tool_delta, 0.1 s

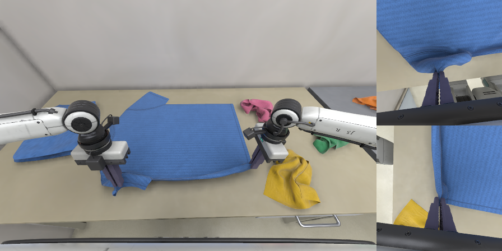R 258 514 231, 0 99 -10, -2 10 99, 4. L -235 477 152, 0 97 -24, 100 0 2, 4. Base. Head 0 50. Camera 1368, 0 77 64, 100 0 0

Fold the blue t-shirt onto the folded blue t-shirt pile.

R500511494507500500496 L523500478500499500497 B500500500
